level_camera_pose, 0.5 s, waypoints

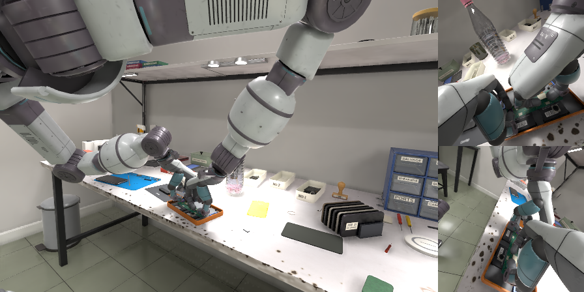R -61 353 718, -1 100 3, -67 -2 74, 5, tips 25 39 133, 27 75 135, 9 55 82. L -126 342 780, -3 99 -13, -63 -12 -77, 1, tips 24 -42 134, 27 -72 135, 9 -55 83. Base. Camera 362, 1 16 99, 100 -4 0
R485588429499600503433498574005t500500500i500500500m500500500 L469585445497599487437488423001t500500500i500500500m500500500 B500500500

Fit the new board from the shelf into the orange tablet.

R485589429499600503433498574000t500503499i500496499 L469587445497599487435488425000t500496498i501504497m500499500
